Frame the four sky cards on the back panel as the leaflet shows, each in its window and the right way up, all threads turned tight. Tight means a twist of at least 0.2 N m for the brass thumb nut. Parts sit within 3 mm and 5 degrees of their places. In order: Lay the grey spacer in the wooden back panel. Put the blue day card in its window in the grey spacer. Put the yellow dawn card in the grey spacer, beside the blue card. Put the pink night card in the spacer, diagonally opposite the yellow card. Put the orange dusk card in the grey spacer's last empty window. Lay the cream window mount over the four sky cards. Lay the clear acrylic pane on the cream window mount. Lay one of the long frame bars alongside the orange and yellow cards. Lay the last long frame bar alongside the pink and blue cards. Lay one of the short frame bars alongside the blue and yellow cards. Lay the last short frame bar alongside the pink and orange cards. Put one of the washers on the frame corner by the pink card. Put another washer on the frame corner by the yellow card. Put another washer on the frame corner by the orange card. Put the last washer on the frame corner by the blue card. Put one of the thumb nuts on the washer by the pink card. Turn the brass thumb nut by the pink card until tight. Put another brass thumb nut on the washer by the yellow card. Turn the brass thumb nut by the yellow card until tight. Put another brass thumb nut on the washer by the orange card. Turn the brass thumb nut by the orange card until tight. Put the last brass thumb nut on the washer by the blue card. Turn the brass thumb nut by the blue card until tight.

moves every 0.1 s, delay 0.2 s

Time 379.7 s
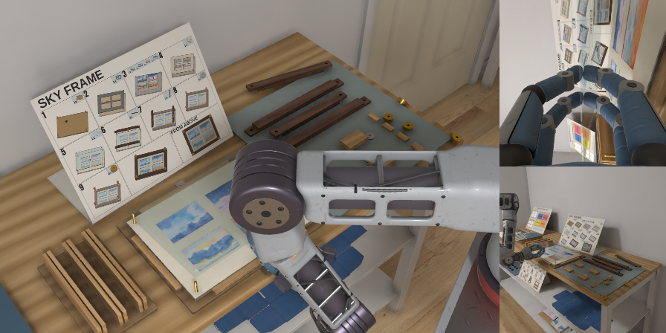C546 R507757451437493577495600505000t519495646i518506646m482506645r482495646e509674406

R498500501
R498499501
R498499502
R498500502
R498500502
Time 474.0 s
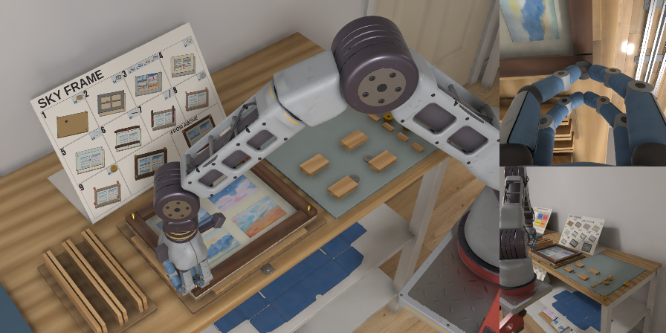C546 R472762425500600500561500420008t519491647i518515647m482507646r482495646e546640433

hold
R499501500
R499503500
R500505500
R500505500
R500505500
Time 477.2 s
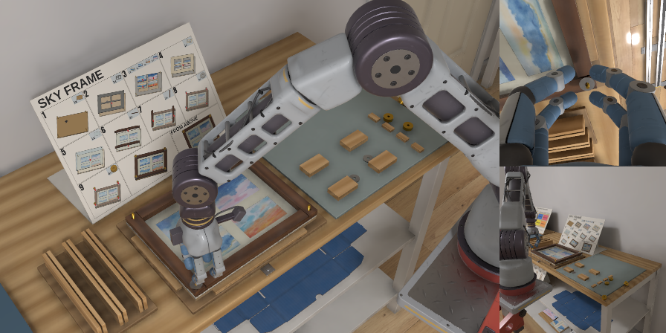C546 R481759433500600500535500406016t519484646i518516646m482516647r482484647e550635436

R549498542500544499500
R549498542500545500500
R549498542500545500500
R548499542500544499500
R548500542500544499500
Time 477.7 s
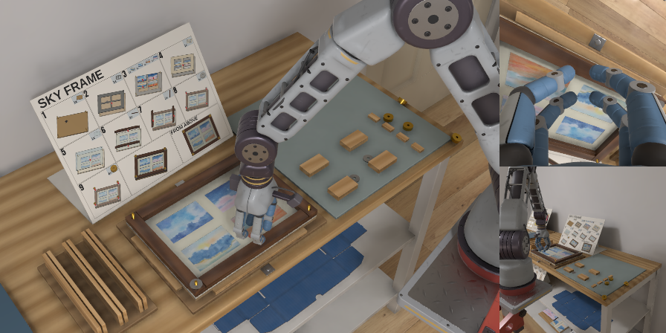C546 R508758456499600500455499411016t519484646i518516646m482516647r482484647e565622448

R548502542500544499500
R548504542501544500500
R548506542501545500500
R548507542500545499500
R548509542500544499500
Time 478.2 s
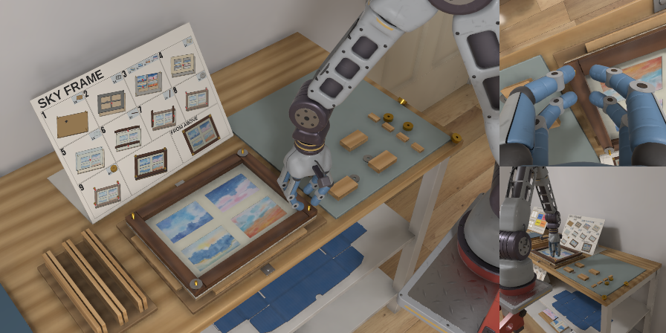C546 R534759479499600500404499473016t519484646i518516646m482516647r482484647e579616459

R548509541501544499500
R547509541501543499500
R545509540501542500500
R538507534501536500500
R528505525500526499500
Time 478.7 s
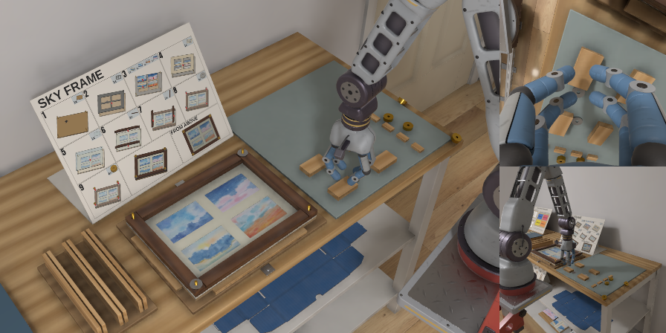C546 R559764501500600499415500552016t519484646i518516646m482516647r482484647e589615473

R516503514500515499500
R506501506
R501500501
hold
hold
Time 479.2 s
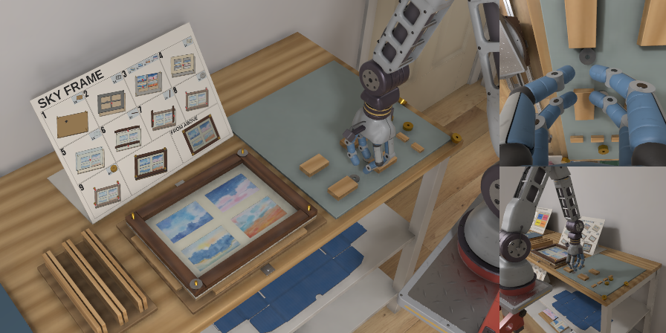C546 R570765510500600500437500578016t519484646i518516646m482516647r482484647e594616481

R497505501
R494513501
R493517501
R495515500
R497513500
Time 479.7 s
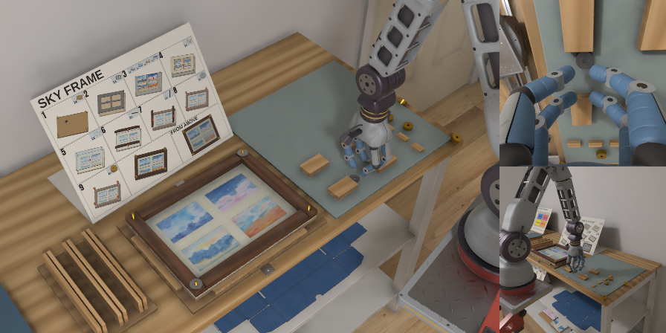C546 R568769510500600500437500578016t519484646i518516646m482516647r482484647e592618483

R498511500
R499508500
hold
hold
Rt500501500i500498500m500498500r500502500
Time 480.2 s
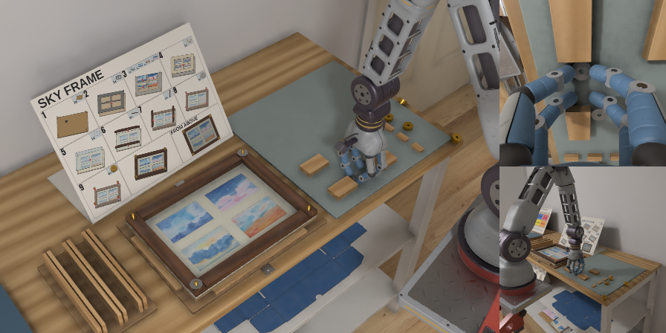C546 R567775511500600500437500578016t519484646i518516646m482516647r482484647e587622488

Rt500504500i500496500m500495500r500505500
Ri500495500
Rt500504500i500501500m500495500r500505500
Rt500505500i500501500m500495500r500505500
Rt500504500m500495500r500505500
Rt500499500m500495500r500505500
Rt500501499i500495498m500497498r500503498
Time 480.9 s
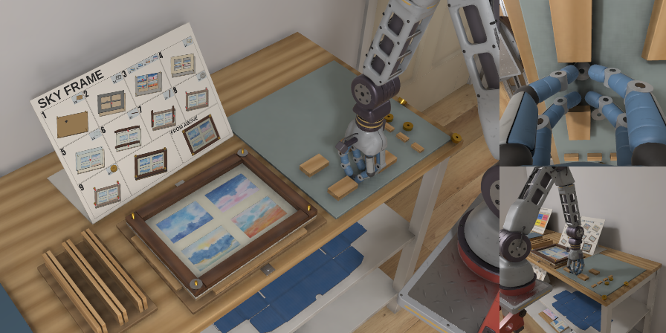C546 R567774510500600500437500578010t519489646i518515647m482510647r482490647e587622488

Rt500505498i500490497m500493496r500507496
Rt500508497i500486495m500489494r500511494
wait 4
R500490499
R497479496
R485476483
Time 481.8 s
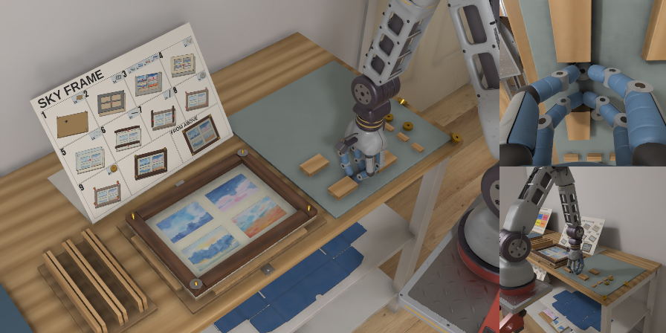C546 R567774511500600500437500578009t519489646i518514646m482506645r482494645e587622488

R473481470
R466483462
R464484460
R464485461
R467486464
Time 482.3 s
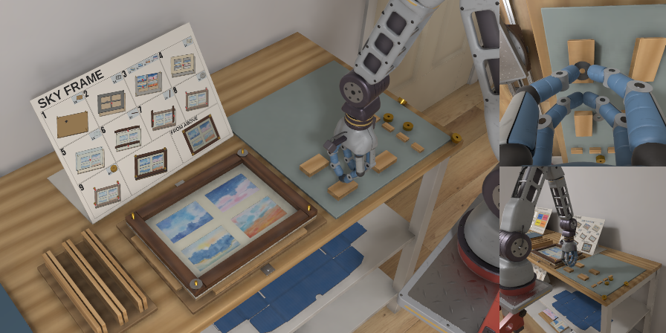C546 R557764499500600500437500578008t519489646i518514646m482506645r482494645e588616473

R475489472
R483493481
R491496491
hold
hold
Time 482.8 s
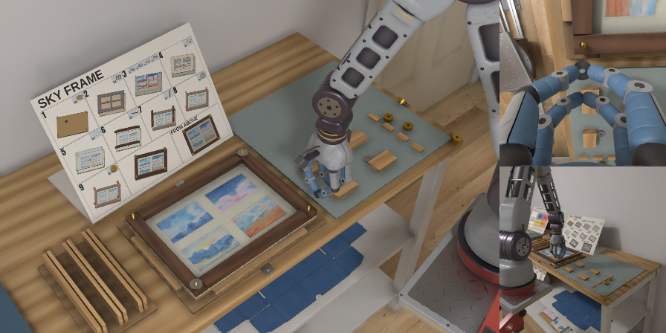C546 R542758483500600500437500578008t519489646i518514646m482506645r482494645e585613461

hold
R495506497
R490511494
R490512494
R494509496
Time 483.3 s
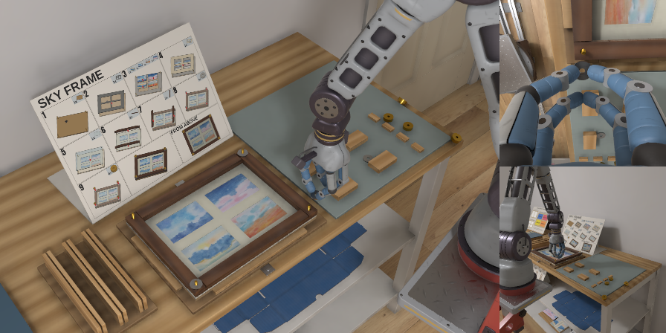C546 R541757482500600500437500578008t519489646i518514646m482506645r482494645e584614461

R497506499
hold
hold
hold
R500501500
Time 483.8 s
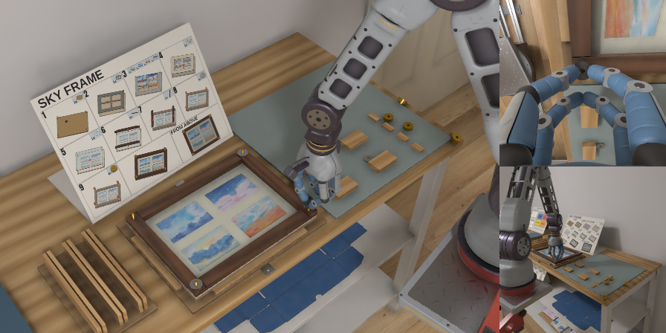C546 R537762480500600500437500578008t519489646i518514646m482506645r482494645e579616462

R500503500
R501505500
R501505500
R500505500500501500500
R500506500
R500506500
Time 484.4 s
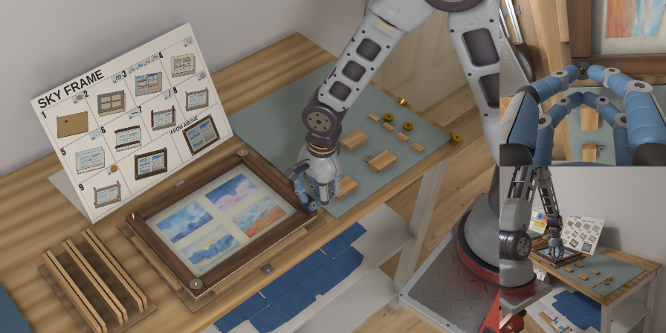C546 R538764480500600500437500578008t519489646i518514646m482506645r482494645e578617463

R500505500
R500503500
R500500500
hold
hold
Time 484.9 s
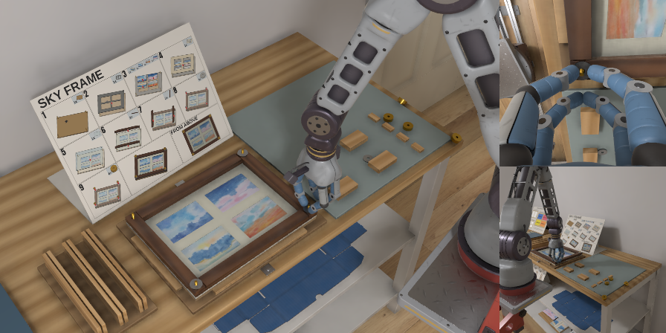C546 R538766480500600500438500578008t519489646i518514646m482506645r482494645e576618463

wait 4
Rt500507497i500490496m500493497r500508497
Rt500502499i500495498m500500499r500500499
Rt500497500i500501500m500508501r500492501
Rt500495500i500502500m500509501r500490501
Ri500503500m500508501r500492501
Rt499496500
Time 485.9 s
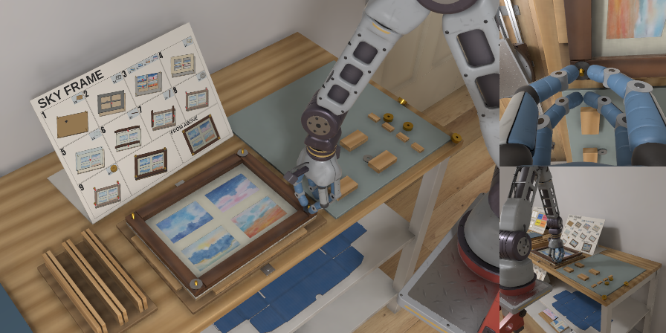C546 R538766480500600500438500578009t519488646i518513646m482508645r482492646e576618463

Ri500501500
hold
Rt500501500
hold
R501492501500499500500
R502481502500497500500
R510482515500486500500
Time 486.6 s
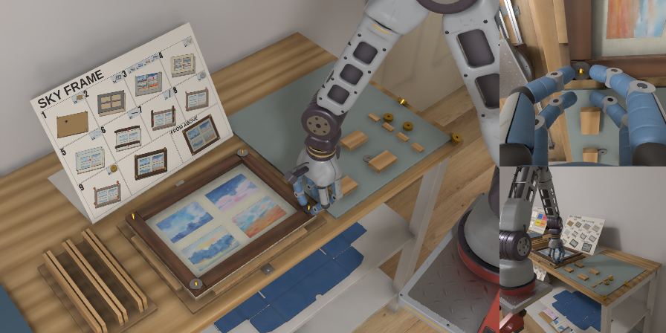C546 R538766480500600500438500578016t518484646i518516646m482516647r482484647e576618463

R522494534500469500500
R530503547500459500500
R532505549501456500500
R532506548501456499500
R532506548501456499500
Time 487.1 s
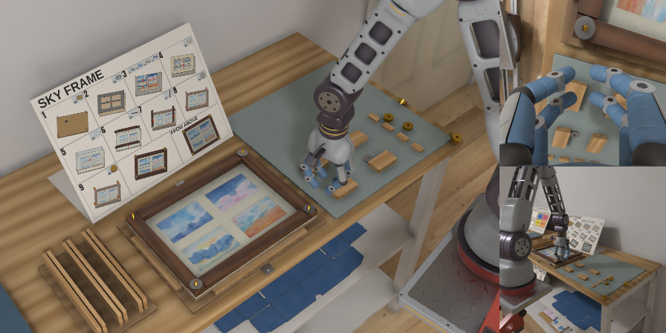C546 R546761492499600499413500548016t518484646i518516646m482516647r482484647e584615468

R532506549501456499500
R532506549501455500500
R530506546500458500500
R523504536501468499500
R515503523501479499500
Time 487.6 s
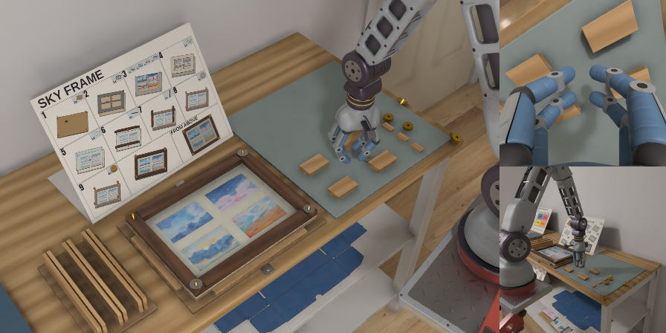C546 R561764516499600500403499478016t518484646i518516646m482516647r482484647e592618484

R507502511501489499500
hold
hold
hold
R501507497t500501500i500499500m500499500r500501500
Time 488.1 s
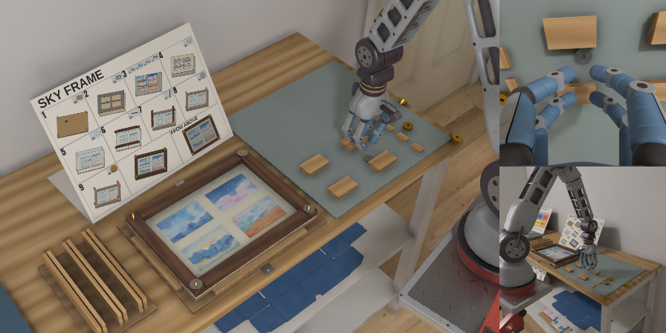C546 R570766529500600500421500439016t518484646i518516646m482516647r482484647e595620490

R502515495t500502500i500496499m500495499r500505499
R502517495t500500501i500499500m500499500r500501500
R502514497t500501499i500497499m500497499r500503499
R501512499t501500500i500501500m500501500r500499500
R500510500
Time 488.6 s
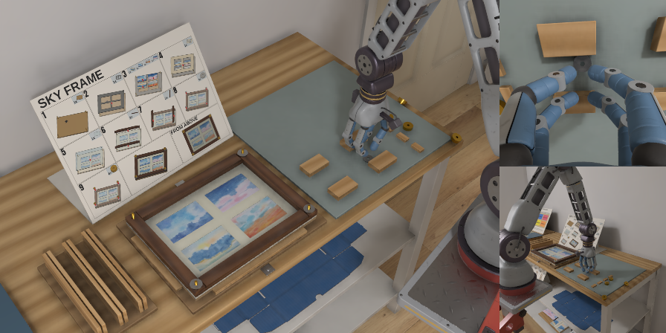C546 R571770528500600500421500439012t518485646i518514646m482513646r482487646e593623493

Rt500500501i500501501
R500502500
hold
hold
Rt500502500i500499501m500500501r500501501
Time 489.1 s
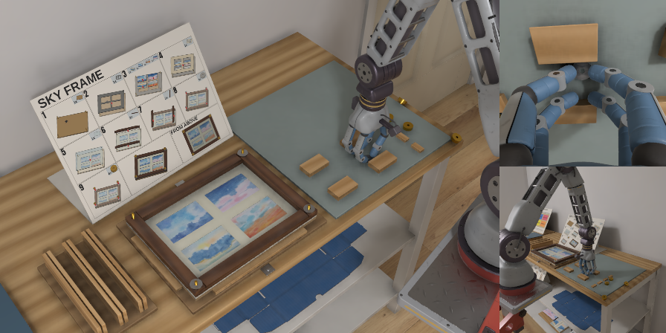C546 R571774528500600500421500439013t519486647i518514646m482514646r482486646e591625496

Rt500506500i500496501m500496501r500504501
Ri500495500
R500501500t500506500i500494500m500494500r500506500
Rt500501499i500493499m500494499r500506499
Ri500496499m500494499r500506499
Rt500506498i500493497m500496498r500504498
